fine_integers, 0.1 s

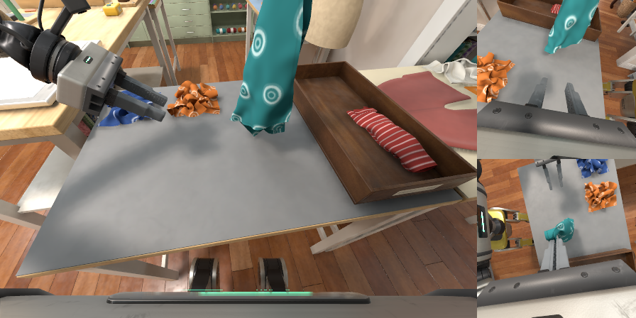R 397 -85 370, -7 38 -92, 99 15 -1, 2. L 387 151 156, 14 -75 -64, -98 -17 0, 36. Base. Head 0 53. Camera 114 0 351, 61 0 -80, 0 -100 0
39724,-8496,36959,-18297,-21310,-3611,233,38706,15115,15573,18720,-15714,8726,3586,0,0,0,9,9205

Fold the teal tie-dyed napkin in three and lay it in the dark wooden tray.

38627,-8325,38546,-18055,-21235,-3852,518,38712,15118,15568,18722,-15714,8725,3586,2,7,2,5,9201
